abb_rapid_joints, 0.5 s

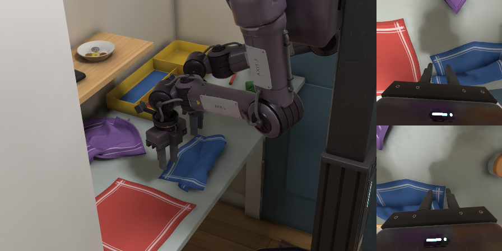R joints -9 0 -23 85 6 -76 10, 367 -81 37, 1 4 -100, 11 -99 -3, 33. L joints -14 -3 -20 91 34 -76 -28, 349 119 52, 0 -1 -100, -23 -97 0, 33. Torso joints 887. Base. Camera -323 1167 995, 42 -72 -55, -88 -48 -3
T_ROB_R: MoveAbsJ [-8.6,0.1,-22.7,84.8,5.9,-75.6,10.4], vmax, fine, tool0;
T_ROB_R: g_MoveTo 33.0;
T_ROB_L: MoveAbsJ [-13.7,-3.4,-20.1,90.9,34.0,-76.4,-27.9], vmax, fine, tool0;
T_ROB_L: g_MoveTo 32.8;
Set_torso [886.5];
Set_base [0.0,0.0,0.0];

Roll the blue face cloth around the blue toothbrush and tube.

T_ROB_R: MoveAbsJ [-7.3,-0.4,-25.7,81.9,13.9,-75.2,17.8], vmax, fine, tool0;
T_ROB_L: MoveAbsJ [-11.8,-8.5,-15.4,84.7,37.2,-71.5,-18.7], vmax, fine, tool0;
Set_base [0.0,-0.1,0.0];
